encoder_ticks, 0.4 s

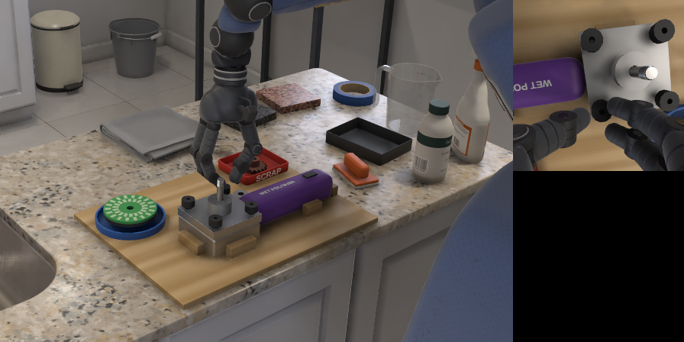R joints 123 25 -111 106 -71 32 94, 706 -31 1023, -8 9 -99, 23 97 7, 16, tips 0 -20 177, 15 18 178, -15 18 178. Torso joints 568. Base. Camera -369 880 1784, 65 -60 -47, -66 -75 4
3450,2329,781,3250,1242,2413,3116,16,0,-20,177,15,18,178,-15,18,178,568,0,0,2048

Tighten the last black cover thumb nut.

3486,2293,743,3277,1257,2377,3155,24,0,-24,176,15,23,178,-15,22,178,567,0,0,2048
